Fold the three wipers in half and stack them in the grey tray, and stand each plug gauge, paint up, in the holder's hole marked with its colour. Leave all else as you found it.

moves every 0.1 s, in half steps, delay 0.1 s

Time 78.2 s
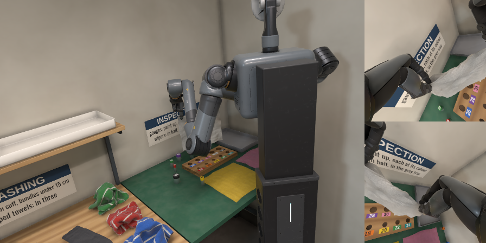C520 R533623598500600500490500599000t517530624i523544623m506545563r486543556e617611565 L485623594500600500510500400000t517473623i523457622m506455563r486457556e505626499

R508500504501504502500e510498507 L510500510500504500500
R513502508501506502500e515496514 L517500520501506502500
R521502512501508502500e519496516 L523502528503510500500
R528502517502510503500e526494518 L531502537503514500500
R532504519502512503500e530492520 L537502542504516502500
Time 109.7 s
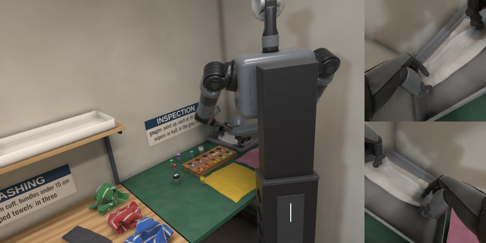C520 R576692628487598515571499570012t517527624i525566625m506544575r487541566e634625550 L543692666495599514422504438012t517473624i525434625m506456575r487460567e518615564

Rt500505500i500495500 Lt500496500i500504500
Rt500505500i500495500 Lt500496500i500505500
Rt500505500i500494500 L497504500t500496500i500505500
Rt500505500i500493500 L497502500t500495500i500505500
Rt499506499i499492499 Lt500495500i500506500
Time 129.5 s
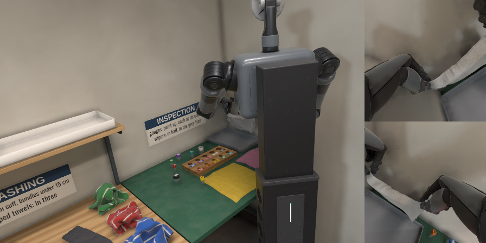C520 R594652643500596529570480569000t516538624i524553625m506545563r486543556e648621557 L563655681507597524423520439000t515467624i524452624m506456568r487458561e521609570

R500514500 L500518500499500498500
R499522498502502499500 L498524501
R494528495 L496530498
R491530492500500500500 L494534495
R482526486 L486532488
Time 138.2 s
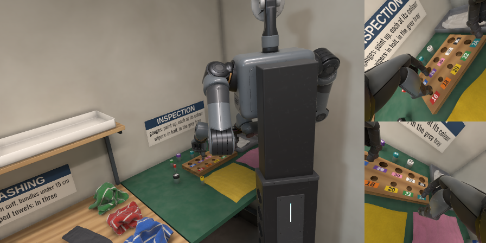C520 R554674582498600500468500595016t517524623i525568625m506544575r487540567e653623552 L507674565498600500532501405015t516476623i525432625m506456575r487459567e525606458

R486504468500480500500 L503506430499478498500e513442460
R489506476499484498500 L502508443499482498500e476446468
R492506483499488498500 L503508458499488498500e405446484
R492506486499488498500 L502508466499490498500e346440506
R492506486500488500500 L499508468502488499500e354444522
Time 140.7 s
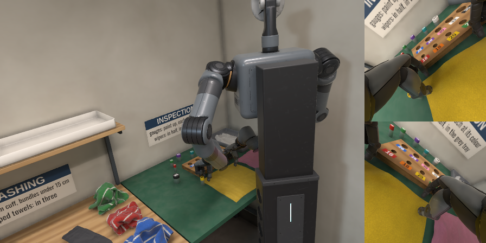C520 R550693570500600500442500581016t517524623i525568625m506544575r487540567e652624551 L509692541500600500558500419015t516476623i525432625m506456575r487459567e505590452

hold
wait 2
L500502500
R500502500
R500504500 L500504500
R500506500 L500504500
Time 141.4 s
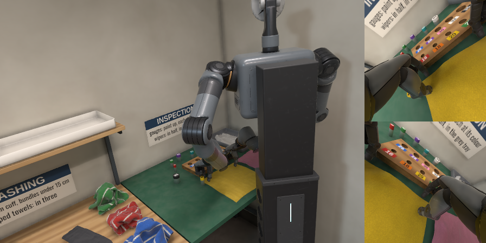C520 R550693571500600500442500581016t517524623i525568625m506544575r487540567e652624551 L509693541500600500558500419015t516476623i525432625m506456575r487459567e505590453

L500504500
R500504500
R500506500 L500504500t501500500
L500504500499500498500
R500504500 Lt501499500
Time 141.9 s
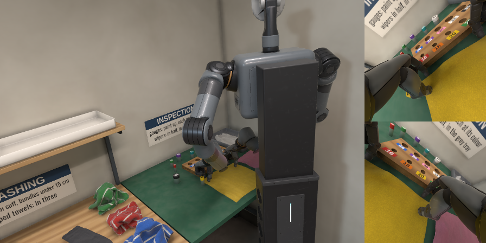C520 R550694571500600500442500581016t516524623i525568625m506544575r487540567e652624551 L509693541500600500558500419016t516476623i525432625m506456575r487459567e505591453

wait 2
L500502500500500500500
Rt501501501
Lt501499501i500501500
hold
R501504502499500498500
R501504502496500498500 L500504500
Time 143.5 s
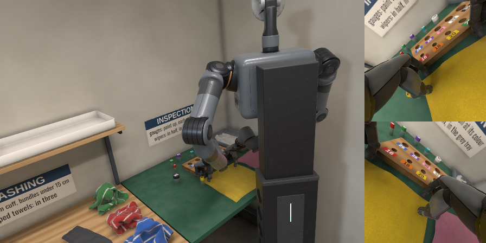C520 R550694571501600498442502581015t518525623i525567625m506544575r487540567e652624551 L509693540500600500558500419014t518475623i525432625m506456575r487459567e505590453

hold
Rt499500501
R502504499500500500500 Lt500501500
Rt499500500i500502500 L501504502501500502500t499501500
R502504499502500499500
Rt500506500i500494500 L500502500t500496500i500505500
R500504500500500500500t500505500i500495500
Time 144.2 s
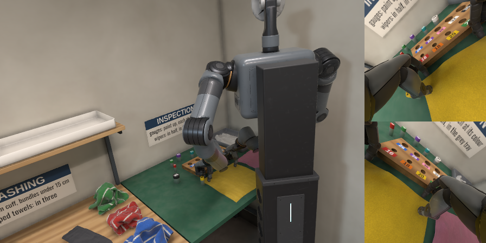C520 R550694570500600499442501581015t517525623i525568625m506544575r487540567e652624551 L509693541500600500558500419015t517475623i525432625m506456575r487459567e505591453

Ri500494500 Lt500496500
Rt500505500i499492499 Lt500495500i499505500
R502504499 Lt500495500i499505500
Rt500504500i499492499 Lt500494500
Rt500505500i499494500 Lt500499500i499505500
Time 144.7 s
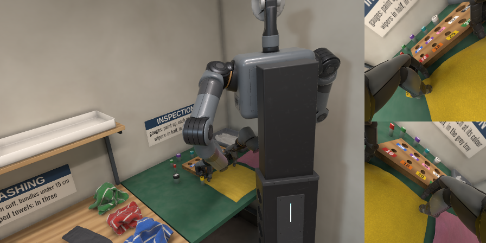C520 R550693571500600499442501581005t517532624i525561625m506544575r487540567e652624551 L509693540500600500558500419010t516474624i525439625m506456575r487459567e505591453

Rt500505500i500495500 Li499505500
R500504503t500505500i500494500 Li499506500
Rt500507499i499493499 Li499506499
Rt500502499i499493499 Li499507499
Ri499493498 Li499507498
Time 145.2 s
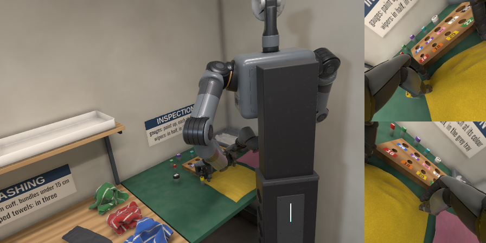C520 R550693570500600499442501581000t517534625i524554626m506544575r487540567e652624551 L509693541500600500558500419007t516474624i524445626m506456575r487459567e505591453

R500502503t501508498r500500499
R501502502t501513497i499492497m500500497r500500497 Lt501493499i500504499
Rt501514497i499494498 L499502498500500500500t501489498i500505498m500500498r500500498
R501502502m500500497r500500497 Lt501487497i499507497m500500497r500500497
Rt501512497i499493497m500500497r500500497
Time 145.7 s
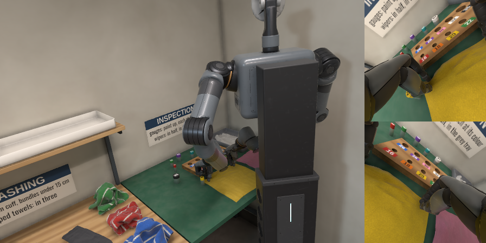C520 R550693570500600499442501581000t516537624i523547624m506544572r487540565e652624551 L509693541500600500558500419000t517470624i524451624m506456575r487459566e505591453

Rm500500497r500500497 Lm500500497r500500497
Rm500500497r500500497 L500504500m500500497r500500497
R500504503m500500497r500500497 Lm500500497
Rm500500497 Lm500500497r500500497
Rm500500497r500501497 Lm500500497
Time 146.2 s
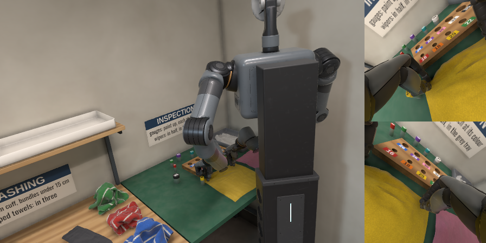C520 R550693570500600499442501581000t516539624i524548624m506544568r487540560e652624551 L509693540500600500558500419000t517468623i524452624m506456570r487459562e506591453

Rm500500497 Lm500500497r500500497
Lm500500497r500499497
Rm500501498r500501499 Lm500500497
hold
Rr500501499 Lm500499498r500499499
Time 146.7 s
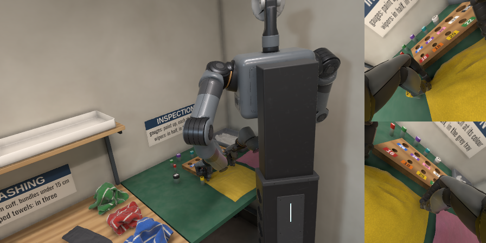C520 R550693570500600499442501581000t516539624i524548624m506545564r487541557e652624551 L509693540500600500558500419000t517468623i524452624m506456565r487459557e506591453

Rr500501499
hold
R501502504 Lr500499500
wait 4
R501500502t502514495i499489495m500499501r500500501
R501496502t503519493i499484492m500499502r500499502
R500492500t502510496i499493497m500499504r500499504
R500492500t502494500i501510501m500500506r500498506
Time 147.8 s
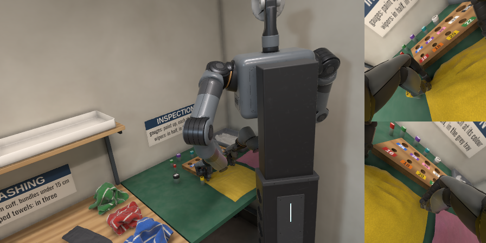C520 R550693571500600499442501581000t515540624i524548624m506545564r486543557e652624551 L509693541500600500558500419000t517468623i524452624m506455563r486457557e506591453

R500494500t502483500i502521501m500500506r500498507
Rt502482500i502521501m500500506r500499507
Rm500500505
Rm500500504
hold
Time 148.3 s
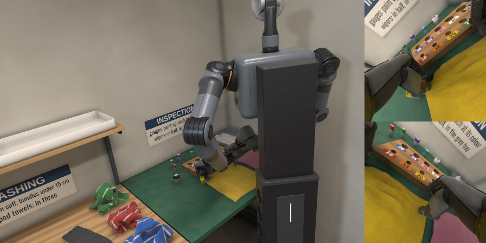C520 R550692570500600499442501581016t517524623i525569625m506544573r487540566e652624551 L509693541500600500558500419000t517468623i524452624m506455563r486457557e506591453

hold
hold
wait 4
R500500500500502497500
R500502497
R502504496500500500500
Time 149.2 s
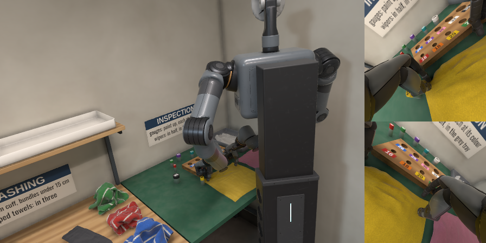C520 R550692570501600499443502582019t517522623i526571625m506544575r487540567e652624551 L509693541500600500558500419000t517468623i524452624m506455563r486457557e506591453

R502504496
R503504498
hold
R500502500
hold
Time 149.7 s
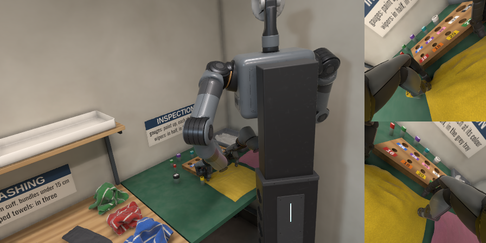C520 R550693570501600499442501582019t517522623i526571625m506544575r487540567e652624550 L509693541500600500558500419000t517468623i524452624m506455563r486457557e506591453

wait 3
R500502500
R500504500
R500506500
R500506500
R500506500
hold
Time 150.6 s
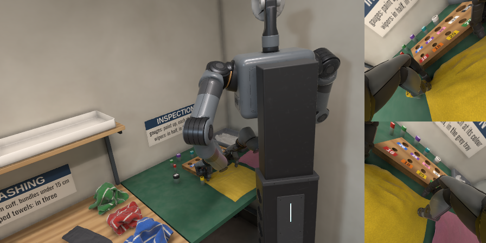C520 R550694570501600499442501582019t517522623i526570625m506544575r487540567e652624550 L509693540500600500558500419000t517468623i524452624m506455563r486457557e506591453

hold
Ri500501500
hold
hold
R502506499i500501500
hold
hold
R502506499502500499500
Rt500501501
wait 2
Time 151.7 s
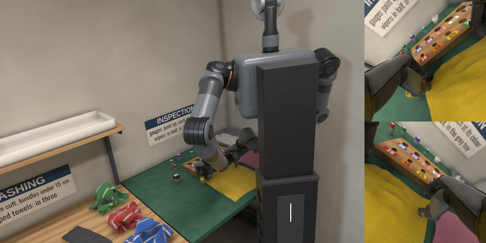C520 R550694570501600500442500582018t517523623i526570625m506544575r487540567e652624550 L509693540500600500558500419000t517468623i524452624m506455563r486457557e506591453

R500506500500500500500
hold
R503504500t501500500
hold
hold
R500504500t501499500
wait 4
R500506500499500498500
hold
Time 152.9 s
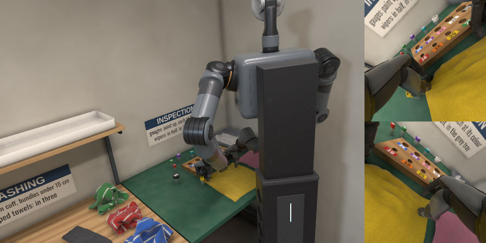C520 R550694570501600500442501582018t517523624i526570625m506544575r487540567e652624550 L509693540500600500558500419000t517468623i524452624m506455563r486457557e506591453

R502504499500500500500
hold
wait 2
Rt500505500i499495500
hold
Rt500505500
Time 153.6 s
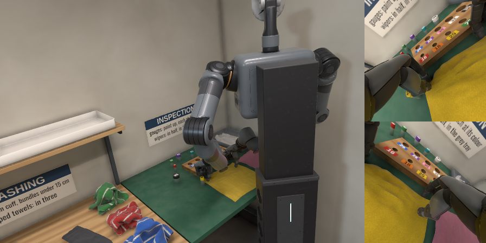C520 R550694570501600500442501581018t517523624i526570625m506544575r487540567e652624550 L509693540500600500558500419000t517468623i524452624m506455563r486457557e506591453

Rt500506500i499494500
Rt501506500i500495500
Rt501504500i500495500
Rt501501499i500494500
Ri500495500
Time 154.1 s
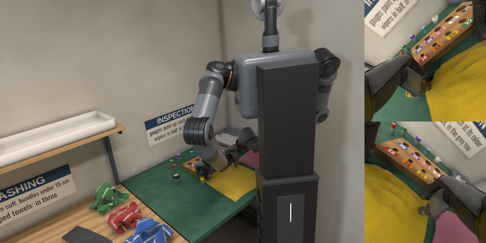C520 R550693569501600499442501581012t516525624i525562625m506544575r487540567e652624550 L509693540500600500558500419000t517468623i524452624m506455563r486457557e506591453

Ri500494500
R501504502i499493500
Ri499493499
Ri499491498
Rt500505499m500500499r500500499
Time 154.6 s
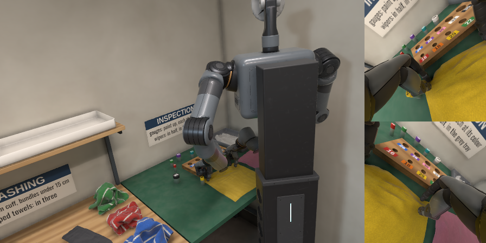C520 R550693570501600500442501581009t517525623i524556626m506544575r487540567e652624550 L509693540500600500558500419000t517468623i524452624m506455563r486457557e506591453

Rt501510498i499490496m500500497r500500497
R502506499t501510498i499491496
Rm500500497r500500497
Rm500500497r500500497
Rm500500497r500500497
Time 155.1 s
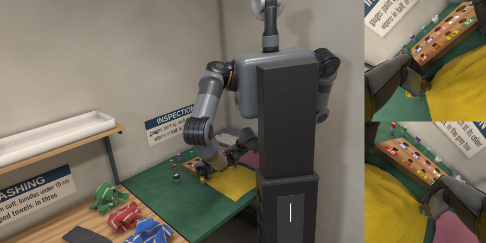C520 R550694569501600500442501582000t516529623i524547623m506544572r487540564e652625550 L509693540500600500558500419000t517468623i524452624m506455563r486457557e506591453

Ri500496499m500500497r500500497
Rm500500497r500500497
Rt501507499m500500497
Ri500496498m500500497r500501497
Rm500500497
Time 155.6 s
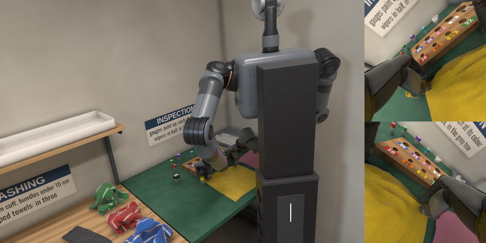C520 R550694569501600499442501582000t516530623i523547624m506544567r487541559e652625550 L509693540500600500558500419000t517468623i524452624m506455563r486457557e506591453

Rt501507499i500495498m500500497
Rm500501498r500501499
hold
Rt501508498r500501499
R501502504 L500500503
R501496504502502499500 L501496504
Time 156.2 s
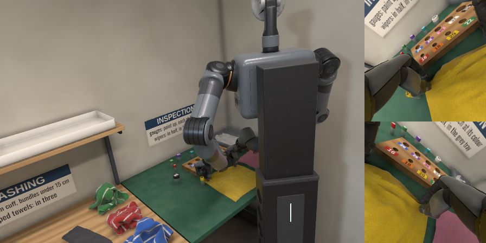C520 R550694569501600499442501582000t516530623i523547623m506545563r486542557e652625550 L509693540500600500558500419000t517468623i524452624m506455563r486457557e506591453

R500484507504504499500 L503486508
R503472510504506499500 L506474511
R505466514505508496500t501506499 L505468514500502500500
R504464515504512495500 L503466518
R502470513504512495500 L500470517500502500500
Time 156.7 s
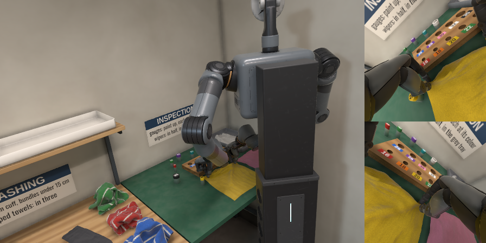C520 R551689572503600502446500584000t516532623i523547624m506545563r486543556e652624550 L510689543500600500558500418000t517468623i524452624m506455563r486457557e505589452

R503480510502510496500t501506499 L500480513
R502490509502508496500i499494498 L500488507500502500500
hold
Rt501507498i499493497
Rt501509498i499492497
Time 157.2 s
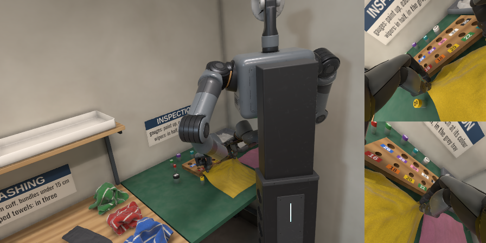C520 R552684574506600504453500588000t516532623i523546623m506545563r486543556e650625549 L510684546500600500557500418000t517468623i524452624m506455563r486457557e503588453

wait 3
Rt502509498
hold
hold
R500496500t502509498e500494507 L500498500
R500488500e500486507 L500490500e494488502
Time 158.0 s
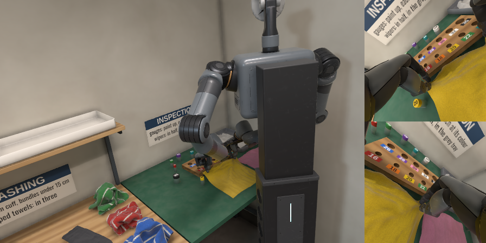C520 R552684574506600504453500588000t516532624i523546623m506545563r486543556e650625549 L510684546500600500557500418000t517468623i524452624m506455563r486457557e503588453

R500476500e501474502 L500476500e494476502
R500464500t502509498e502464499 L500464500e497464502
R502454499e503458500 L500454500e499456498
R502448499e503458500 L500446500e499452498
R500452500e501458502 L500450500e499454498
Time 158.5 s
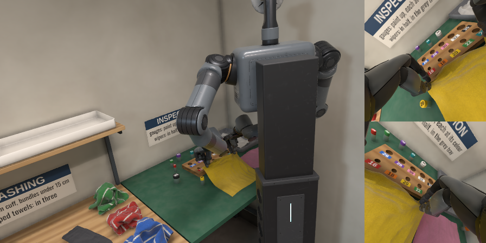C520 R552675574506600504453500588000t516533624i523546624m506545563r486543556e650618550 L510675546500600500557500418000t517468623i524452624m506455563r486457557e502581453

R500460500e500460500 L500460500e500460500
R500460500e500460500 L500462500e500460500
R500458500e502460499 L500460500e500458500
R500462500e500458500 L500462500e500460500
R500460500e500458500 L500458500e500458500
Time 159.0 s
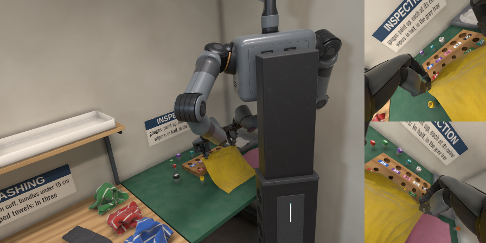C520 R552663574506600504453500588000t516533624i523546624m506545563r486543556e651607550 L510663546500600500557500418000t517468623i524452624m506455563r486457557e502569452

R500460500e500458500 L500458500e500458500
R500458500e500458500 L500460500e500458500
R500458500e500458500 L500460500e500458500
R500458500e500458500 L500458500e500458500
R500462500e500458500 L500460500e500460500
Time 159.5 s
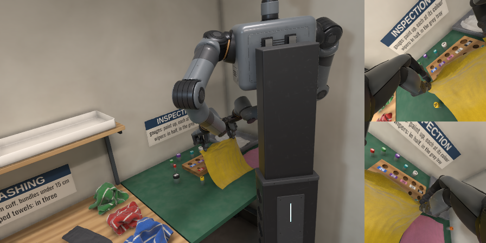C520 R552652574506600504453500588000t516533624i523546624m506545563r486543556e650595550 L510652546500600500557500418000t517468623i524452624m506455563r486457557e502558453

R500470500e500458500 L500470500e502464503
R500482500e499472498 L500484500e502478503
hold
hold
L500498500
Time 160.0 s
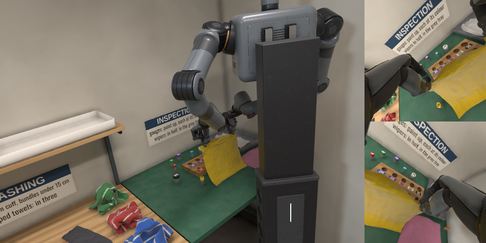C520 R552646574506600504453500588000t516533624i523546624m506545563r486543556e650587550 L510647546500600500557500418000t517468623i524452624m506455563r486457557e502551453

hold
hold
hold
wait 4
R501492502 L498492504500502500500
R498482504500502500500 L496482508500504500500
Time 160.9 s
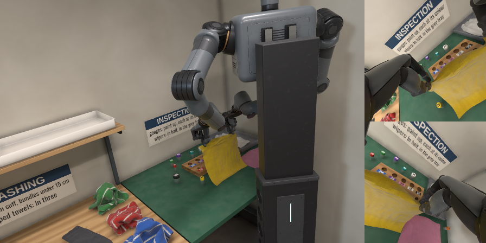C520 R552646574506600504453500588000t516533624i523546624m506545563r486543556e650587550 L510646546500600500556500417000t517468623i524452624m506455563r486457557e502551453

R496470508501504502500 L492468516503506500500
R494458512501508502500 L486458525503510500500
R493450518503510500500 L482450539504514502500
R490444523504512502500 L477446550502518503500
R490450530504516502500e481498512 L476450561502522503500e431482542
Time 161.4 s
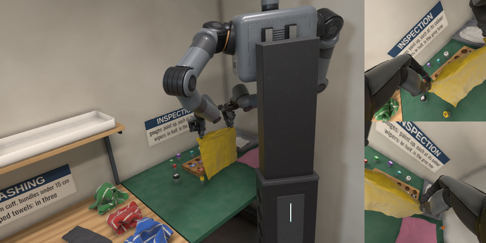C520 R550636577505600505458498591000t516533624i523546624m506545563r486543556e649587551 L507636553499600503549503413000t517468623i524452624m506455563r486457557e496547454

R489458536502518503500 L475458566501522502500e425484554
R487466542501518504500 L474466575501522502500e429488561
R488472544501518504500 L475472576501524504500e433490568
R490476543499518506500 L479474578501524504500e435488577
R493478543499518506500 L482476579500524503500e440484580
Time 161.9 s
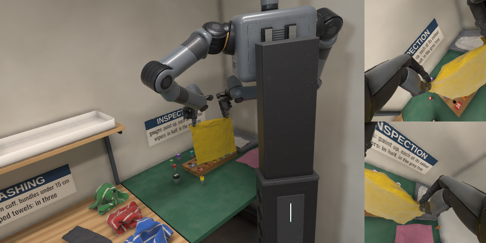C520 R547626588502600505474495596000t516533624i523546624m506545563r486543556e643586553 L500626572497600504529505404000t517468623i524452624m506455563r486457557e477543469

R497478542501518504500 L486476578500526503500e449480579
R500476540501520504500 L492478579501526502500e456478581
R508476537501522504500 L499476578501526502500
R515474536502522506500 L507474580504528502500
R520476533502522506500 L515476579504528502500
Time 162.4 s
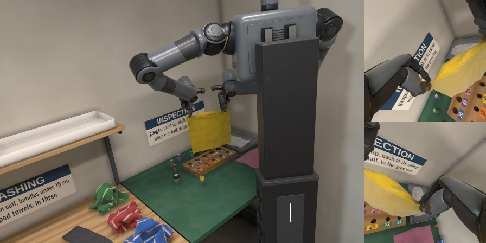C520 R547620598499600505493495600000t516533624i523546624m506545563r486543556e638585554 L498620594496600505505505400000t517467623i524452624m506455563r486457557e463537491

R523478533504522505500 L519476578503526500500
R525480534502520503500 L525476576503526500500
R527480535502520503500 L529478576504526502500
R529480536504520505500 L534480575504524502500
R531482534504520505500 L538482574503522500500
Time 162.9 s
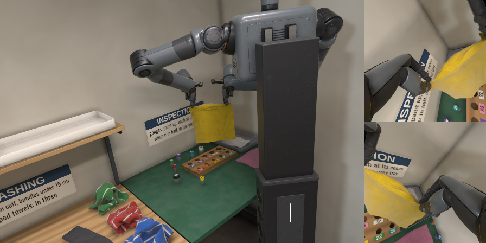C520 R553614608496600508513493599000t515533624i523546624m506545563r486543556e638585554 L504614615496600509480508402000t517467623i524452624m506455563r486457557e459535512

R533484530502520503500 L541482571503522500500
R536486531502520503500e509498506 L546482571504522502500
R536486531502518503500t502509498e513498508 L549484565504522502500
R536488531502518503500e512498503 L550484563503522500500
R532490526502516503500 L545488553503518500500
